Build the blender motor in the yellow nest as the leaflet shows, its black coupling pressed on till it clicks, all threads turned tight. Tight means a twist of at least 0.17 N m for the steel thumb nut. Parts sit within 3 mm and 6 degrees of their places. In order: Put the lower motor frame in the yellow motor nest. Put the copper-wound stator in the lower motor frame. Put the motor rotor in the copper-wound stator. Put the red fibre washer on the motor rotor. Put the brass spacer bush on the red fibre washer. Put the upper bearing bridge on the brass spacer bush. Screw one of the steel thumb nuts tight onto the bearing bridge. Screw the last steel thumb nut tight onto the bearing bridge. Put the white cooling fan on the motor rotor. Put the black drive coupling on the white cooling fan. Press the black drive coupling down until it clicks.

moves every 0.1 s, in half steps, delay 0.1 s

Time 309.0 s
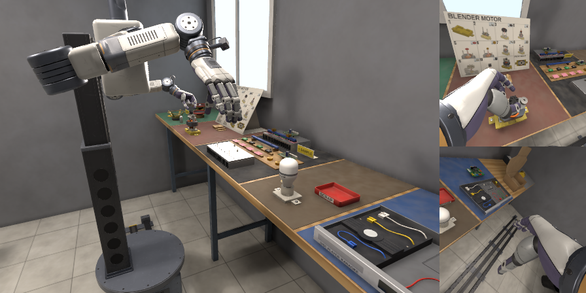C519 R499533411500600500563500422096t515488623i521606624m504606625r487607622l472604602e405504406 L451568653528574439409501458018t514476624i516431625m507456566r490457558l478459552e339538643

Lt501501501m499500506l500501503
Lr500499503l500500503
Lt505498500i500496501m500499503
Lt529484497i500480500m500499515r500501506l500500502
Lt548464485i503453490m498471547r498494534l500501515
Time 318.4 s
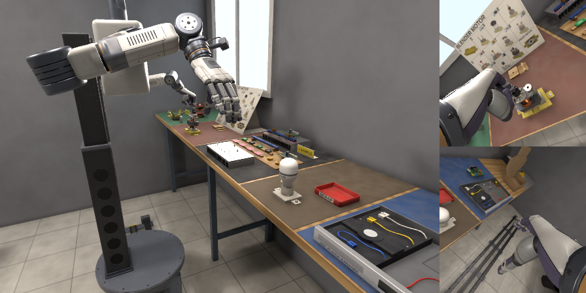C519 R499533411500600501563500422096t515488623i521606624m504606625r487607622l472604602e405504406 L451571651501600501409501459000t521456580i514431629m506456575r490460566l478461560e347532653

Li500499500
Li500500499
Li500501500
Li500500499
Li500499500
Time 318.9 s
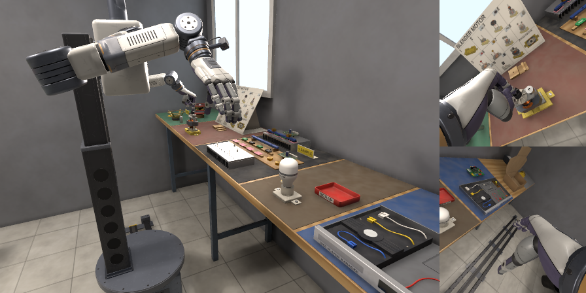C519 R499533411500600501563500422096t515488623i521606624m504606625r487607622l472604602e405504406 L451571651501600501409501459000t521456580i515440628m506456575r490460566l478461560e347532653

Li500499500
Li500500501
Li500501500
Li500501500
Li500502499
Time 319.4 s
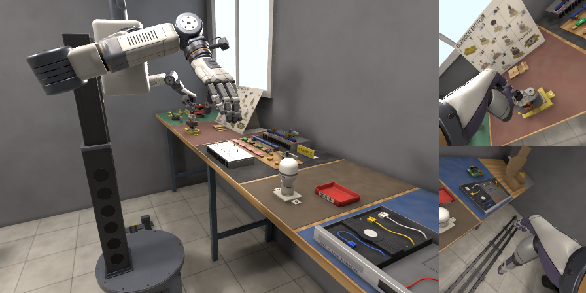C519 R499533411500600501563500422096t515488623i521606624m504606625r487607622l472604602e405504406 L452572652501600501409501459000t521456580i516445626m506456575r490460566l478461560e347532653

Li500502499
Li500503499
Li501505499
L496514499498500499500i501506498
L493514499501500490500i501506498
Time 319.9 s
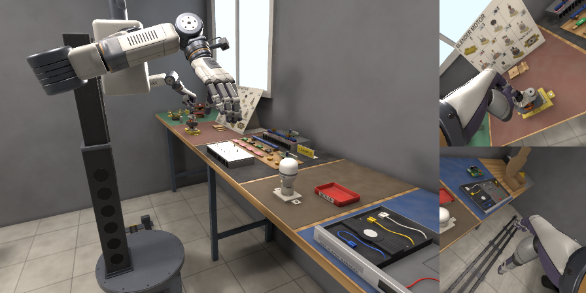C519 R499533411500600501563500422096t515488623i521606624m504606625r487607622l472604602e405504406 L452572652501600501409501459000t521456580i516448626m506456575r490460566l478461560e347532653

L490512499502500483500i501506498
L490512499504500480500i501508497
L492512501504500480500i501508497
L494512500506500478500i501508497
L494510500506500478500i501508497
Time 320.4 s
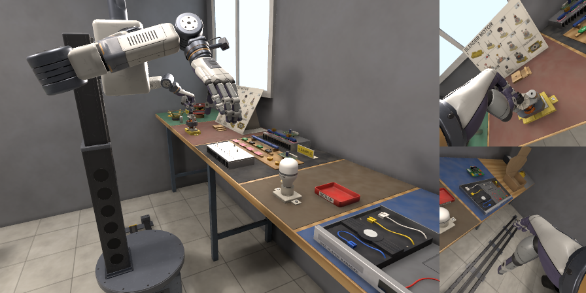C519 R499533411500600501563500422096t515488623i521606624m504606625r487607622l472604602e405504406 L451572652515599504410515459000t521456580i517453624m506456575r490460566l478461560e339533648

L492510501506500478500i502508496
L492510501503500484500i501506497
L494510500501500490500
Li500503499
hold
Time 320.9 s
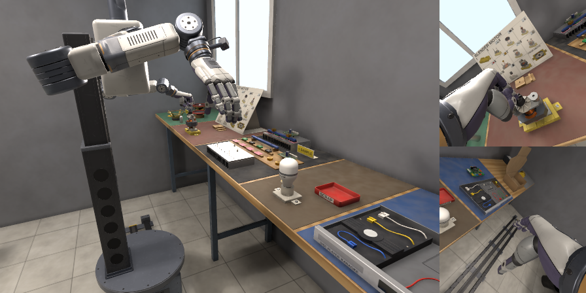C519 R499532411500600501563500422096t515488623i521606624m504606625r487607622l472604602e405504406 L451572652530595508413531460000t521456580i518458622m506456575r490460566l478461560e332536639

hold
hold
Li500503498
Li500502498
Li500502499
